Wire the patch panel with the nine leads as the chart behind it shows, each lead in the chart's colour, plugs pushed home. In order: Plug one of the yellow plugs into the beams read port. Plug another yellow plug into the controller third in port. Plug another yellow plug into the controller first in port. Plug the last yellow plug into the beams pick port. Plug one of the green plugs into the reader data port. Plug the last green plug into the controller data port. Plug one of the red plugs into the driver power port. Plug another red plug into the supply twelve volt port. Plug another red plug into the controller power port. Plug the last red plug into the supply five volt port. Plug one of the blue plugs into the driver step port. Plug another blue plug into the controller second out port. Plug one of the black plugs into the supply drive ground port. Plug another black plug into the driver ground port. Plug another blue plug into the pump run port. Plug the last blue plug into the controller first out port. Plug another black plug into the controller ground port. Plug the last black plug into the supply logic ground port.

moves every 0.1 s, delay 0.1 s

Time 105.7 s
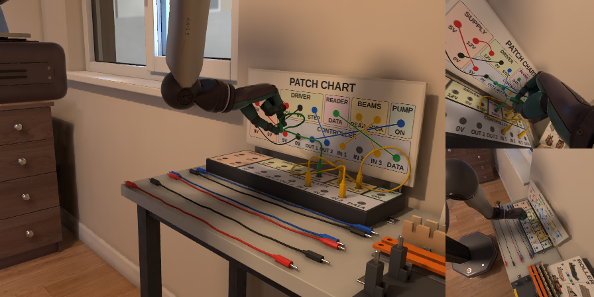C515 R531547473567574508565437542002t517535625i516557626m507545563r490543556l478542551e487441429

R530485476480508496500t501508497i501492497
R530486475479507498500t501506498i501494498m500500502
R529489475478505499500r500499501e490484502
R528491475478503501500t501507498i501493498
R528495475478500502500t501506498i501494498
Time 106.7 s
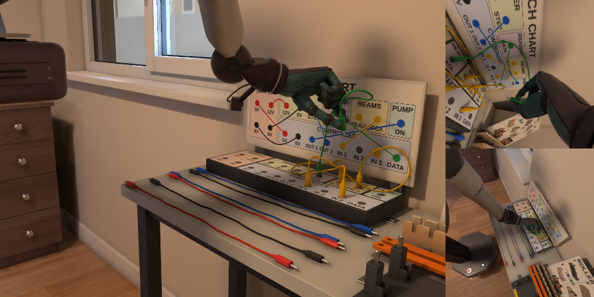C515 R556541451568563462566471569002t517534625i516557626m507544566r490541559l479541553e481431431

R515528478485487509500t501508497i501492497e513514488
R513536479487486509500t501509497i501491497r500501498l500501499e517520484
R509543483490488509500t502510497i502489497m500500499l500501499e520528484
R506546487493490507500t502511497i502488496e519532488
R502541493496493505500t501512497m500501499l500500499e517532492
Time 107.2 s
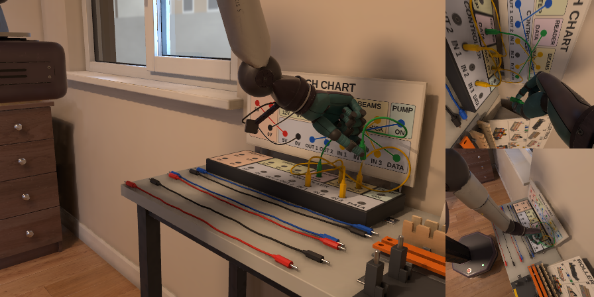C515 R563555442567562459554497584001t517535624i516557626m507544564r490543557l478542552e487438427

R500533496t501510497i502490496
R499520498t500507498i501494498
Rt500506498i501495498m500499501r500499501l501500501
Rt498506498m500499502r500499502l501499502
Rm500499503
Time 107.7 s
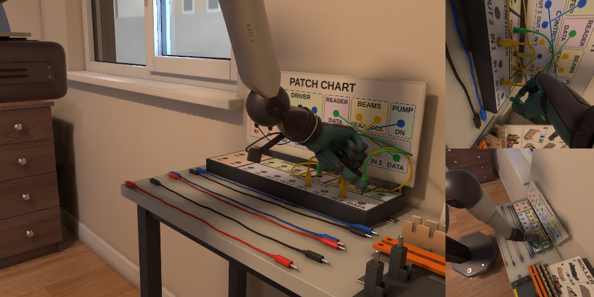C515 R564568440567563461549502587002t517535625i516558626m507545563r490543557l478542551e492448425

Rl500499502
hold
R500500500
R500502500500500503500
R500504501499500507500
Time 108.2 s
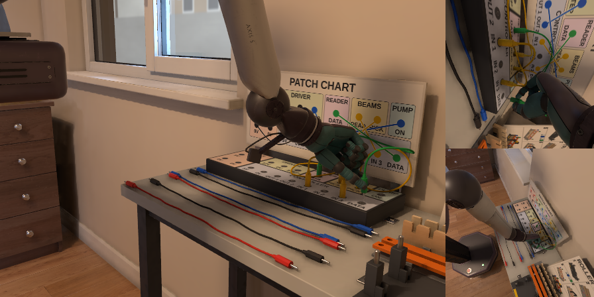C515 R564568440567564461549502587001t515535624i516558626m507544566r490542559l478540554e492448425

R500504501
R499503500
R499503499
R499503499i501493498r500500501
R499503499t501508498i501492498
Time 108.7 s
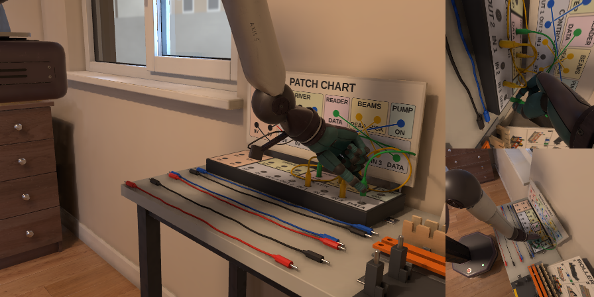C515 R564570440563567461549506587001t515535624i516558626m507544566r490542559l478540554e492448425

Rt501509497i501490497m500500499r500500499l501501499
Rt501510497m500501498r500501498l501501498
R499500499500499500500t501511497i502488496
Rt501512497i502487496m500501498r500501498l500501498
Rt501512496
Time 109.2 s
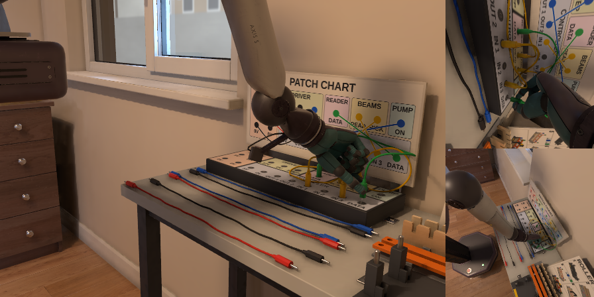C515 R564571440563568461548506587001t515536624i516558626m507545565r490543557l479541552e492449425

R499500499500500500500
Ri502486495m500500499
Rt501513496
Rt502522491i504476489m500499501r499500501l500499501
R498501499t504533484i507466482
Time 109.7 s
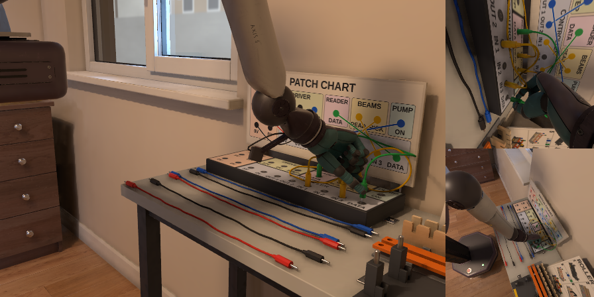C515 R564571440562568461548506587000t515536624i516558626m507545563r490543556l478542551e492449425

R498503498t504534483i507465481m499500500r499500500
R497507497r500500499l500501499
R497510497m500500499
R497512497
R496512496
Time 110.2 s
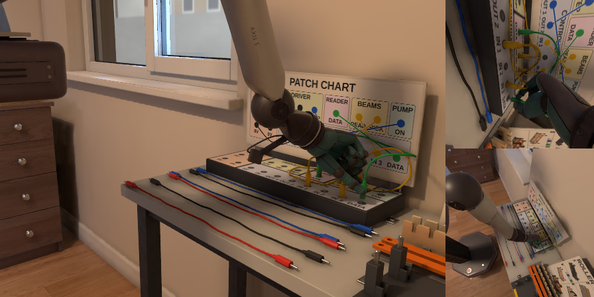C515 R563572440563567461548505588000t514538624i516558626m506545563r490543556l478542551e493451425

R496511495
R496511495
hold
hold
R499504498
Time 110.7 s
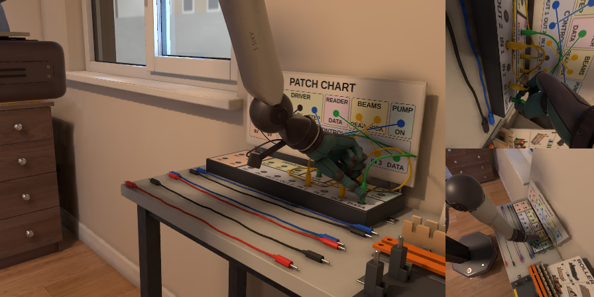C515 R563573441564567462548504588000t512538623i516558626m507545563r490543556l478542551e493451425

R501499500t507532484
R501499500t506524489i505473487m500500502r500499502l500499501
Rt504508497i502491496m500499507r500496504l501498505
R500500499t502496500i499503499m500499506r500498508l501498505
Rt502495500i499506500m499499508r500499507
